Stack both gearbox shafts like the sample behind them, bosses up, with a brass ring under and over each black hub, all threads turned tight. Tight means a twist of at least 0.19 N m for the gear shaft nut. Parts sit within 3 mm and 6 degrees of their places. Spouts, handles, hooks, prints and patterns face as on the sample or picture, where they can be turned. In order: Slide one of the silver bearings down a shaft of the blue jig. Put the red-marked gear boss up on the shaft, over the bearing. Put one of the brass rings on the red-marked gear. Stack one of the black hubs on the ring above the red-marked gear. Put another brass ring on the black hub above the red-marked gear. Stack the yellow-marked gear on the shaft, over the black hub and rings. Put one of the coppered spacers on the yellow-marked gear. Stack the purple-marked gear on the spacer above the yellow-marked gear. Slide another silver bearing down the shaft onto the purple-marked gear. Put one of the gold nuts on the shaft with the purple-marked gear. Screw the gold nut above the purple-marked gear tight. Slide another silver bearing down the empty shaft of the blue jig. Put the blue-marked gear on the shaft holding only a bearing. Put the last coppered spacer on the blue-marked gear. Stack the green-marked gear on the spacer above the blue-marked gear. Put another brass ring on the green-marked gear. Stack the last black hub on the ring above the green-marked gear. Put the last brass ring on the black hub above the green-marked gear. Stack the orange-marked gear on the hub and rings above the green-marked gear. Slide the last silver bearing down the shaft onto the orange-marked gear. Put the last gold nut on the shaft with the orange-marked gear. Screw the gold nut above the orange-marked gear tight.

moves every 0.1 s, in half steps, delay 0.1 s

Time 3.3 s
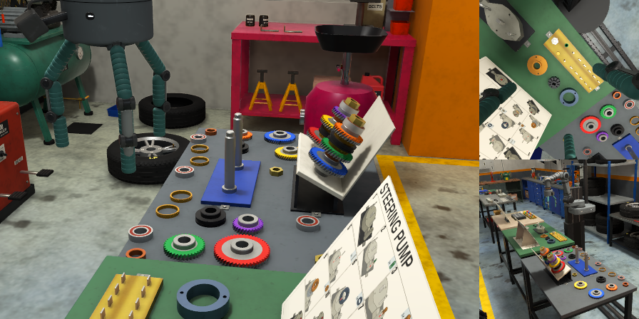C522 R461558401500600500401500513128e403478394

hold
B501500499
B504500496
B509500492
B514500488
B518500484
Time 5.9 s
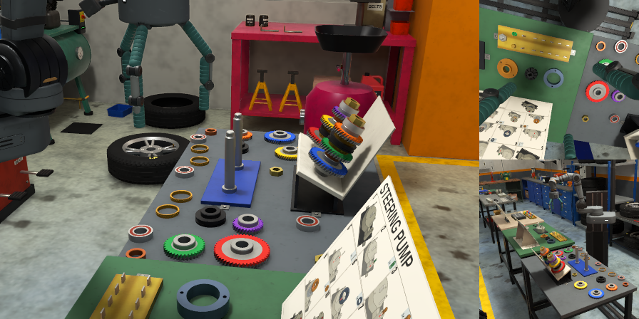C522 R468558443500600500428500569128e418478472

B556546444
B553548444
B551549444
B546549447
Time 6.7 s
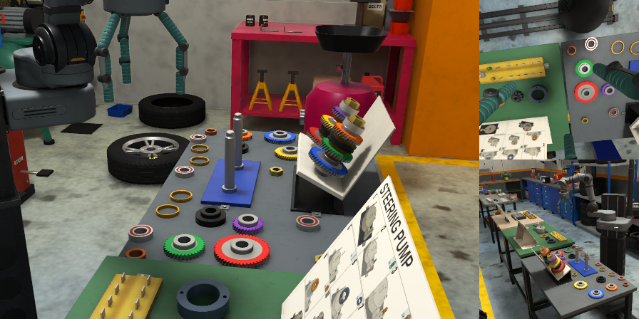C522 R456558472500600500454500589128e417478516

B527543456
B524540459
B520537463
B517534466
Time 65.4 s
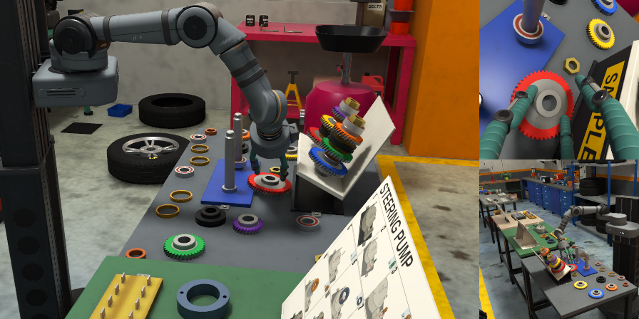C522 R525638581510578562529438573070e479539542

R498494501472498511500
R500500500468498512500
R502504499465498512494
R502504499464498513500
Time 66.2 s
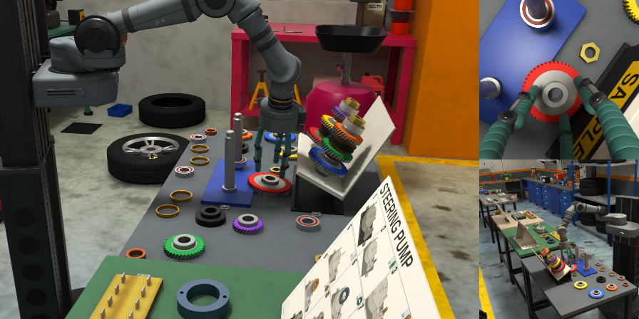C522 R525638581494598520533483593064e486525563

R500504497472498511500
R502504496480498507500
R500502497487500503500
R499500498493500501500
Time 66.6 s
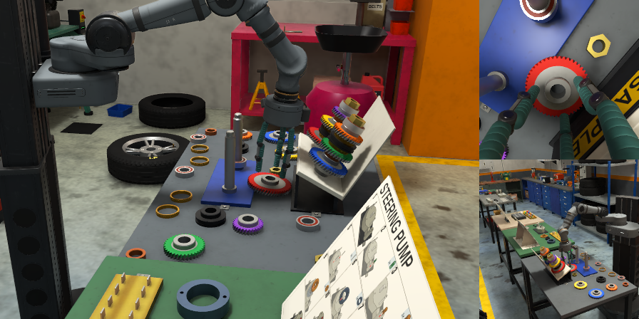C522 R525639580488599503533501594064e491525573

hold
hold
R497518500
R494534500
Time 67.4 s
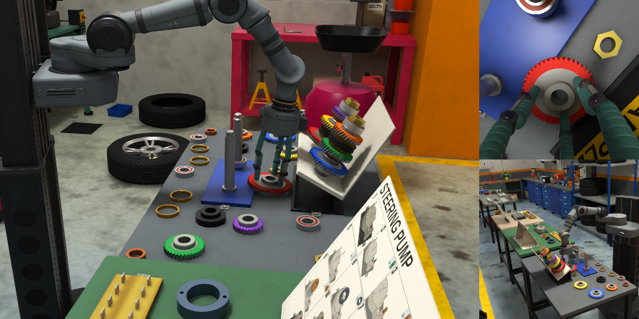C522 R524646580488599501533503594059e493529575

R500502500
hold
hold
hold
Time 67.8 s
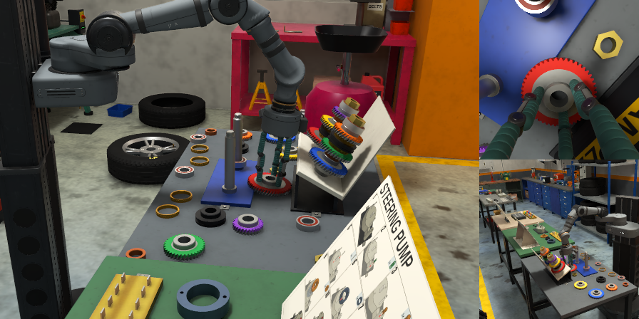C522 R524646580488599501532503595048e493530575

R500498500
R498492501
R497484500500500497490
R494476500500500494500e478478493
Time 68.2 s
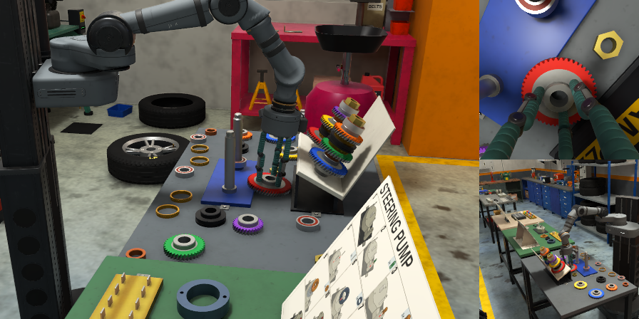C522 R524646580488599501533503595048e492529575

R491466502498500489500
R487464503498500486500
R487462503500500487500
R490468501500500494500
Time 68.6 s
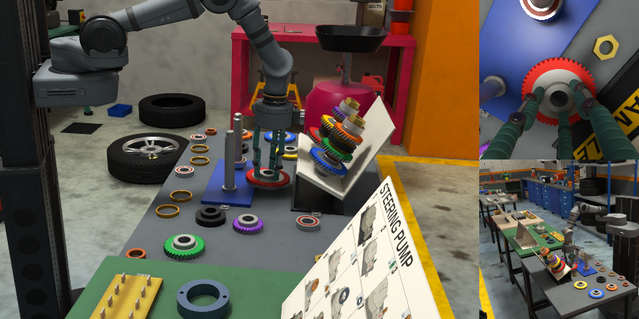C522 R522641581497600500533501595048e487524574

R497480500500500497500
hold
hold
hold
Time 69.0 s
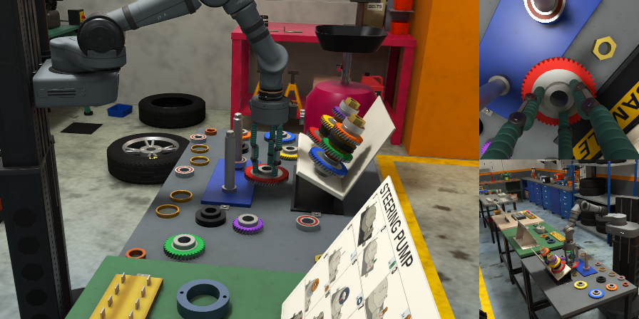C522 R521639581499600500533500594047e484520574

R498480501
R497466503
R494442508
R488422513
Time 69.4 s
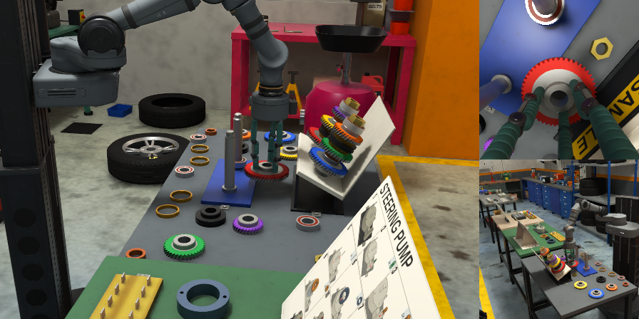C522 R521635581499600500533500594047e483518574

R484404522
R480396525
R478392530
R476392531
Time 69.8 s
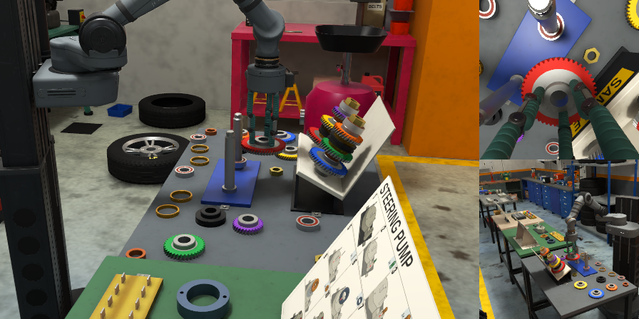C522 R518616585499600500533500594047e475505575

R473402536
R468414543
R459436557
R451458566
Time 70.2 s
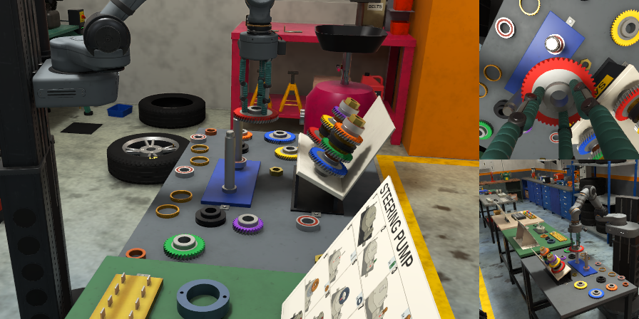C522 R512597594500600500533500594047e465493578

R450480567
R456494559
R469502540e486504515
R481500521e494504508
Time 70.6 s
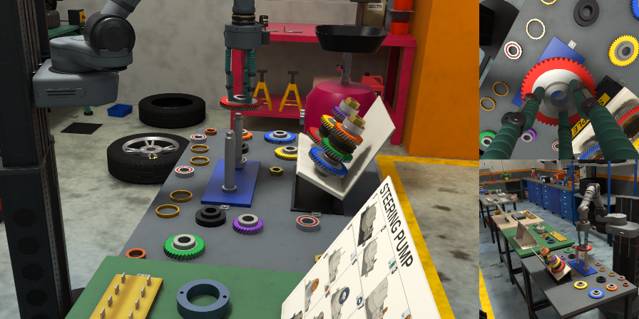C522 R502595607500600500533501594047e458489584

R492496507e501502504
hold
hold
hold
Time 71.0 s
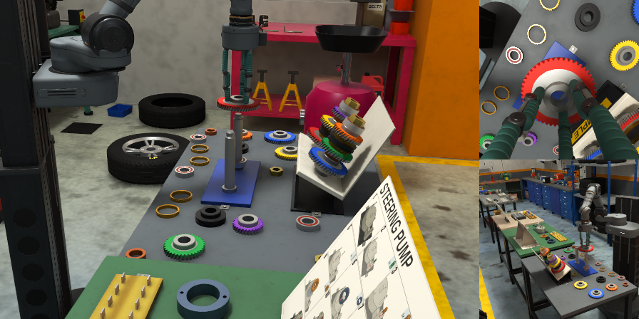C522 R501596609499600500533501594047e458490585

hold
hold
hold
R497492500
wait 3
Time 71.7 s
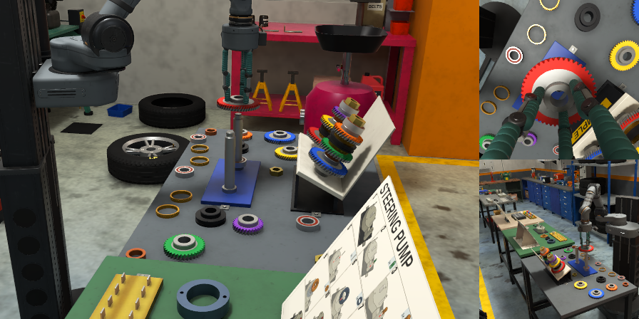C522 R501596609499600500533500594047e457490585

R499508498
R499526498
R497538500
R497542500
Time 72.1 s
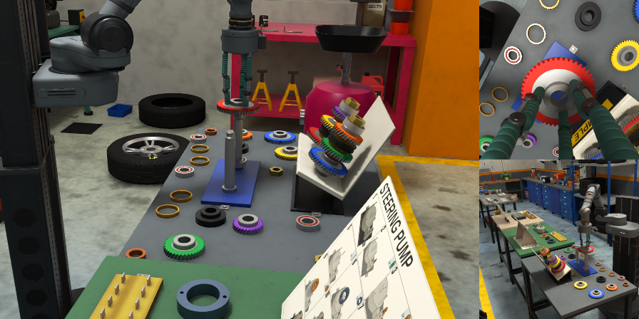C522 R501600609500600500533500594047e459491585

R497554500
R499566498
R499578498
R498582501
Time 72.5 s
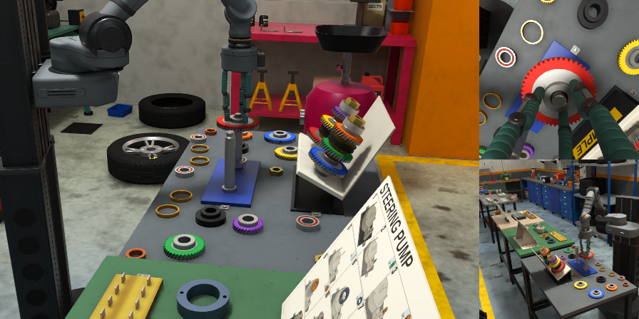C522 R501613609500600500533500594047e464497588

R497584500
R499578498
R499556498
R500538500499500498513e508534506
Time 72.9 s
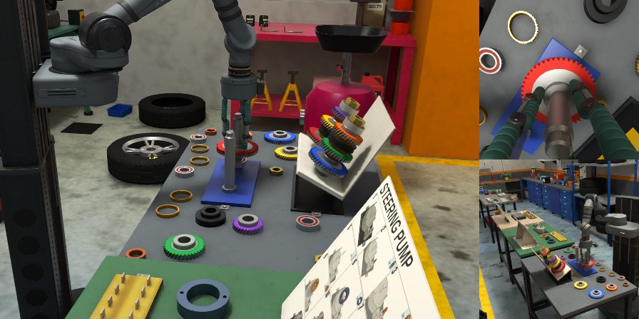C522 R501633609499600500533500594047e473509593

R498516501e496516501
R497500500e498502501
hold
hold
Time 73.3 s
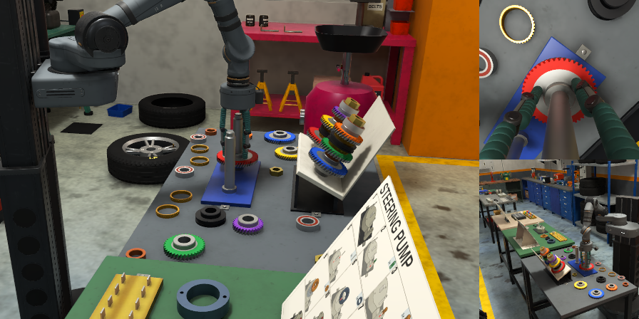C522 R500638609500600500533500594059e474514594

hold
hold
hold
hold
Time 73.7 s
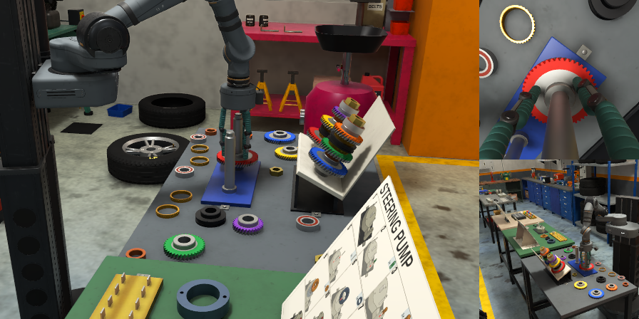C522 R500638609500600499533500594061e474514594

hold
R500490500500500500511
R500476500
R496452501
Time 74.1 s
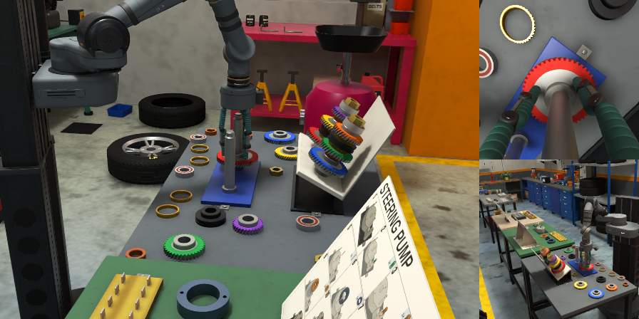C522 R500637609500600499533500594061e474513594

R494430502
R491412505500498500500
R487404506
R484400509500498503500
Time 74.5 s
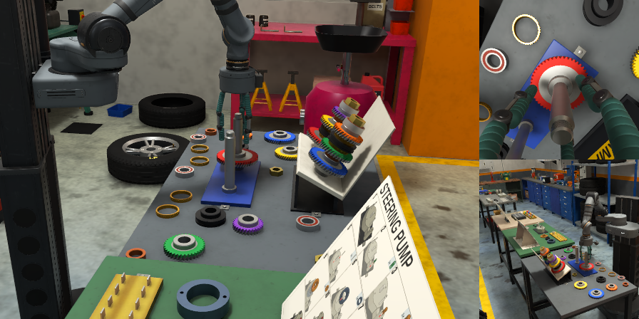C522 R499623609501600500532500595072e468503591

R481404511500496503500
R470418518498494501500
R457438524498492501500
R448474529498492501500
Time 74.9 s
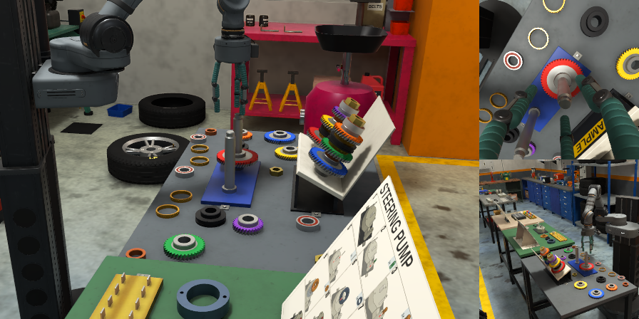C522 R495603612501600500530500595072e457491588

R445510531498490501500
R450548527500490503500
R457574524501492502500
R464590520501494502500
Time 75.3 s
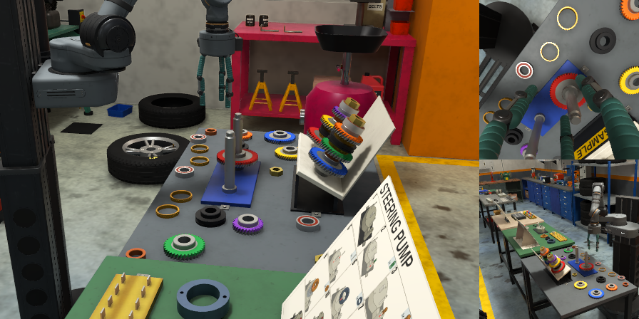C522 R484604618500600499523501597072e452489591

R466596519
R470598518500496500500
R472596516502494499500
R472588514
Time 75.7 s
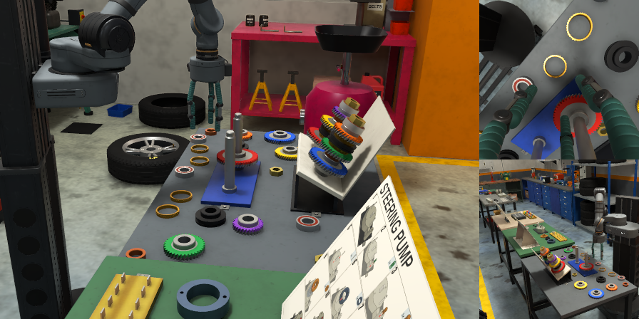C522 R477624622500600499519501598072e457499602

R475574511503496500500e504558529
R484550509
R488532505
hold
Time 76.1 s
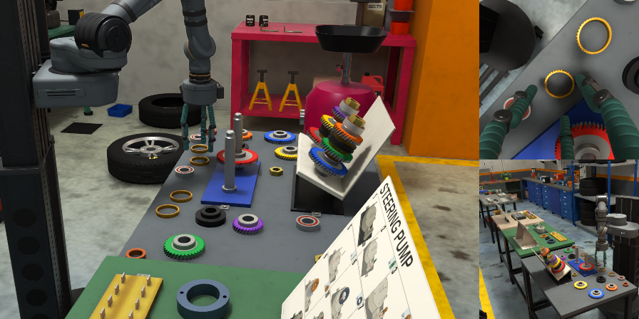C522 R472640624500600499516501599072e459511609

R501504502500498500500
hold
R500500500
hold
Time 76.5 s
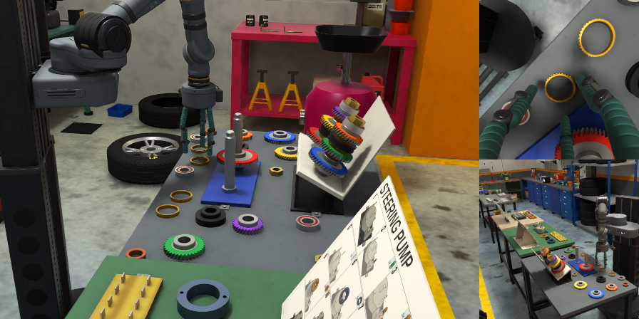C522 R471642624500600500516500599072e460512610

hold
hold
R501500502
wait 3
R500522500
R498542501
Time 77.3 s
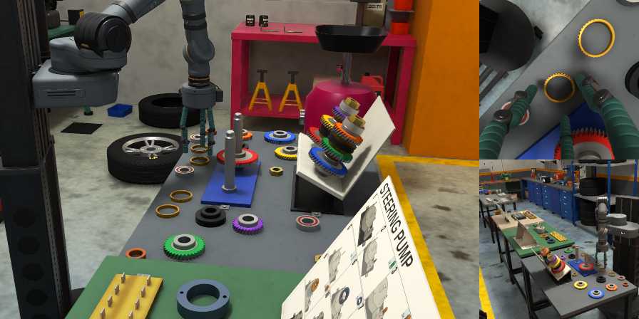C522 R471642625500600500516500599072e460512610

R498546501
R501536502500500500480
R500520500
hold
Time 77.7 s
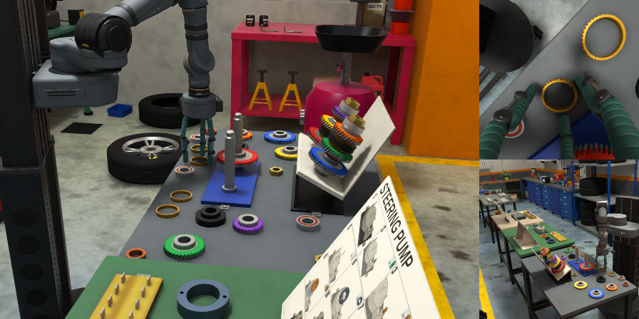C522 R471651625499600499516501599071e462520614

R500500500
hold
R500490500
R502476499
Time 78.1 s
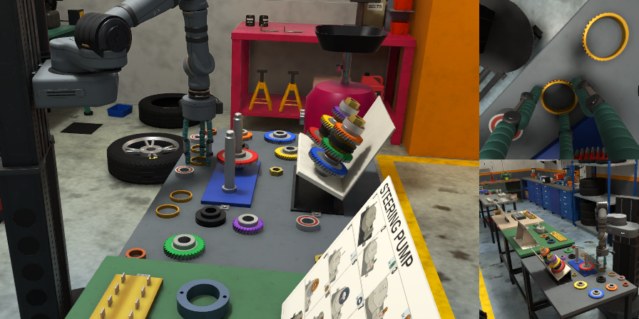C522 R471651625500600500516501599056e462520614

R507454496500500500493
R512436492500500500504
R519418489
R525410486
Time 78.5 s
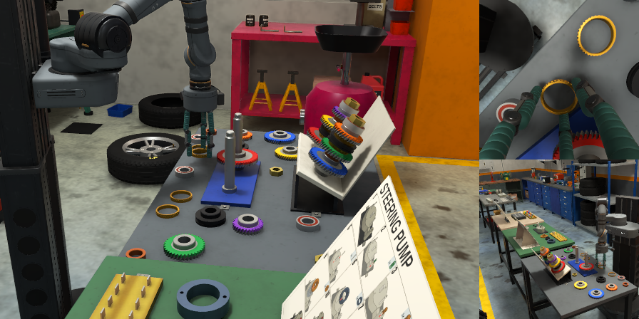C522 R473642624500600500516500599056e461512610

R527406485
R528404484
R528406484
R531406484
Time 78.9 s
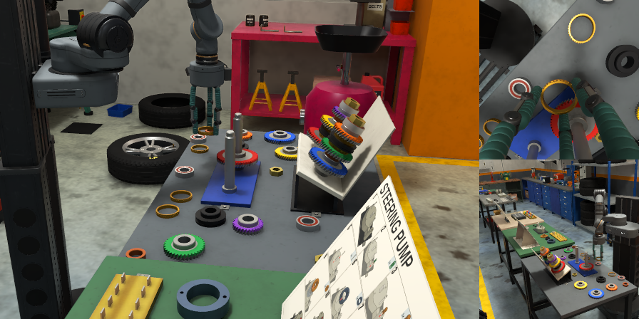C522 R478622621500600500516500599056e457498600

R534410481
R538418480
R549438474
R559460468
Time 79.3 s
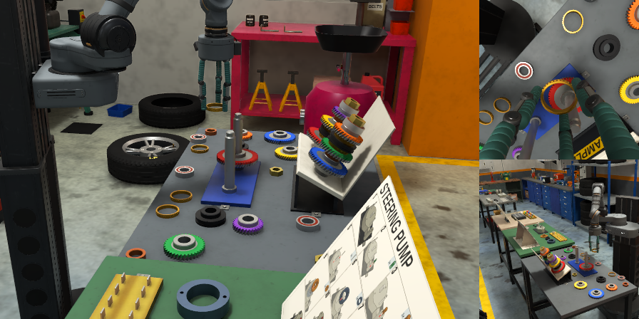C522 R485603617500600500516500599056e452488590

R563484466
R558500469
R541508478
R525508486
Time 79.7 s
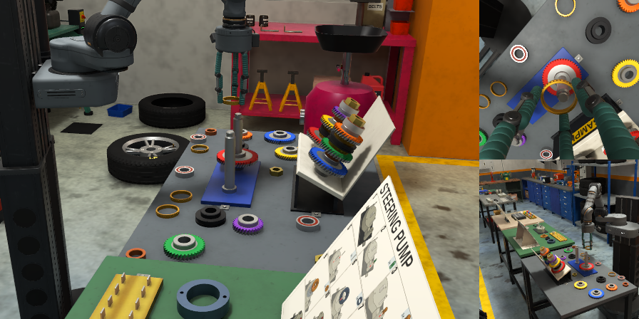C522 R497598610499600500516500599056e457489587

hold
hold
R500500500
hold
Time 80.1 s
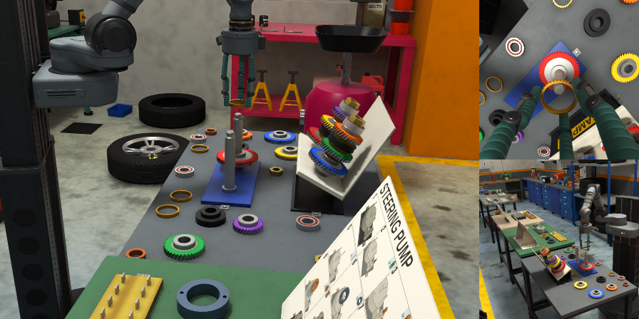C522 R501599609500600500516500599056e459490586

R500504500
R500516500
R500532500e510516502
R500552500e518528506
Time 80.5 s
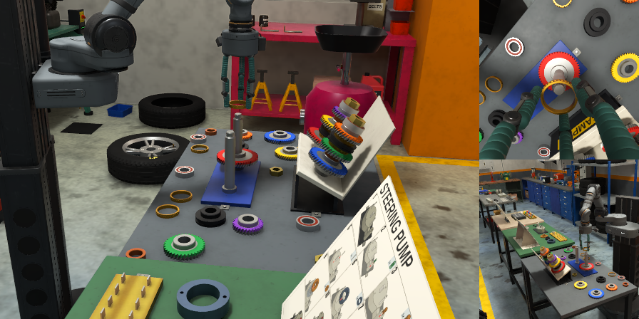C522 R501601609499600500516500599056e460491587

R500568500
R500580500
R500584500
R500584500
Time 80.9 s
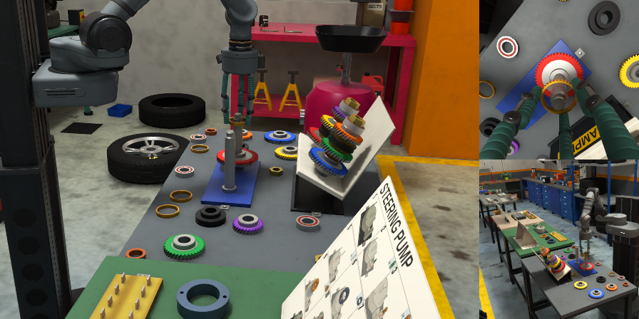C522 R501615608499600499516501599056e466498589

R500582500
R500570500
R500558500
R500540500
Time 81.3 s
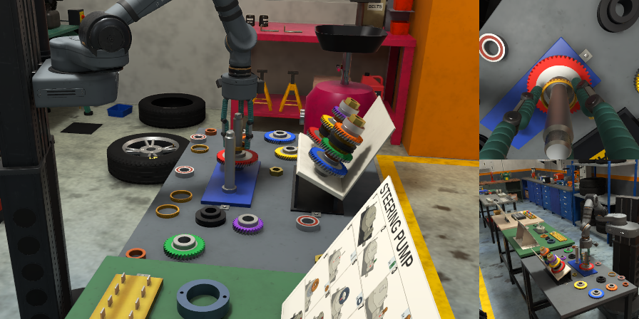C522 R501632609499600499516501599056e473509593

R500522500502500499513
R500510500
R500512500
hold
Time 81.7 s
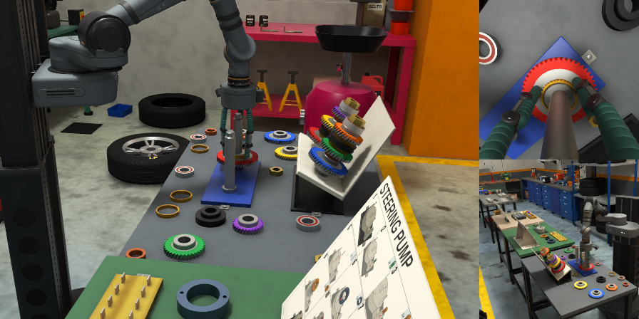C522 R501638609500600500516500599061e475513594

hold
hold
hold
hold
hold
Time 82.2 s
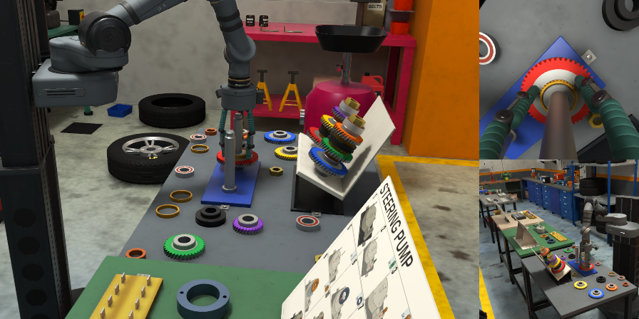C522 R501638609500600500516500599069e475513594

R498494501
R498484507
R500476524
R500474543
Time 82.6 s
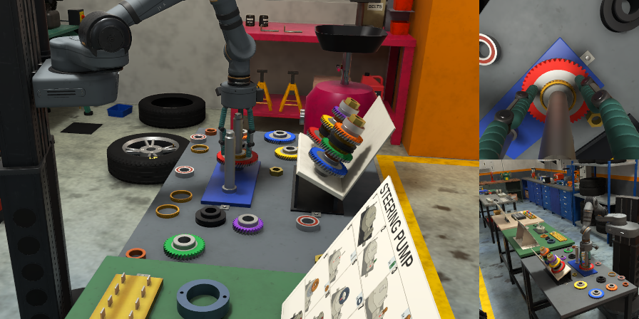C522 R500636610500600500516500599069e475512594

R501482565
R501494581500500500494
R502508591e503520561
R500516592e500528561
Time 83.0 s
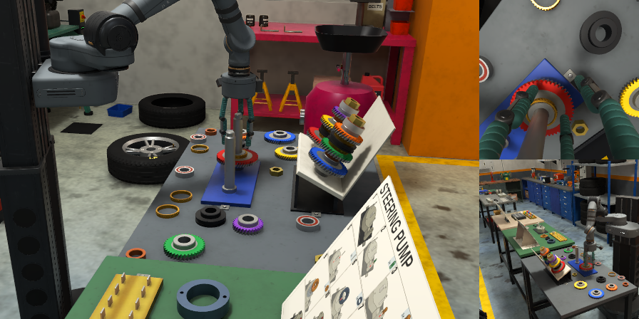C522 R501633624500600500516500599066e473511602

R499520594500500500500
R500522592
R501518584
R500518571
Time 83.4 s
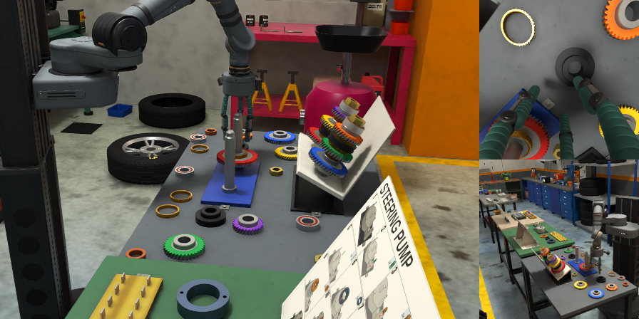C522 R501638644499600499516501599063e474517616

R501512550
R499508530
R500502513
hold
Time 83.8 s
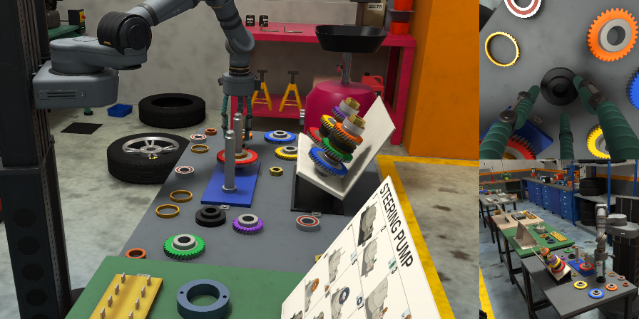C522 R500640654500600499516501599063e475522625

hold
hold
R500518500
R500534500
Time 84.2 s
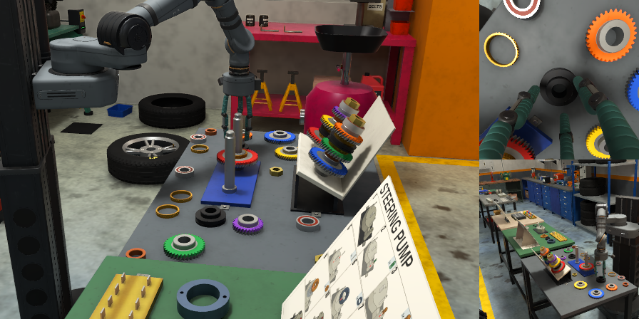C522 R501640654500600500516500599063e475522625

R500536500
R503528500500500500476
R500516500
R500508500
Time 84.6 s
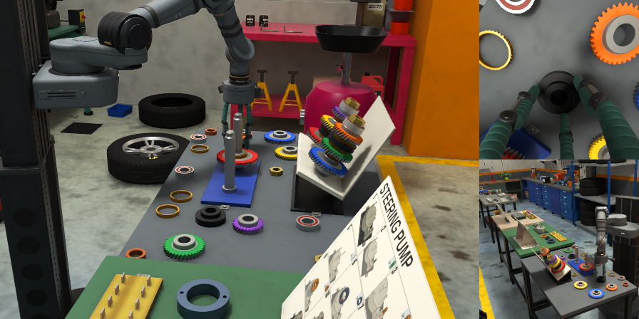C522 R501647654499600499516501599062e476527627

hold
hold
hold
R500500500
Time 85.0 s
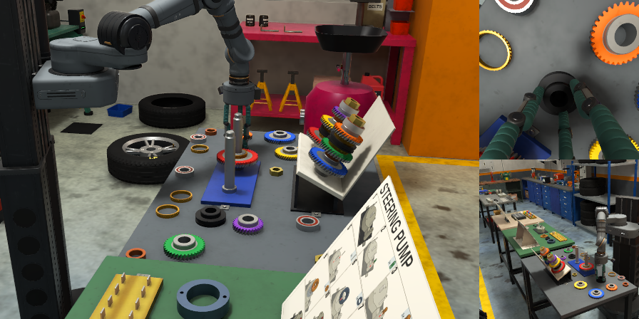C522 R501647654500600500516500599049e477527627

R500490497
R499478493
R501454486
R499436474
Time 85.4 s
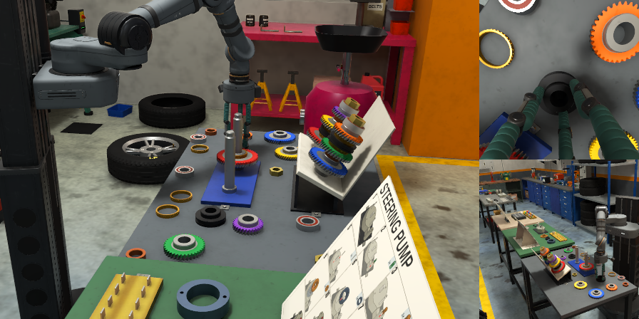C522 R501645653500600500516501599048e476526626

R500416463
R498412452
R500410448
R501410446
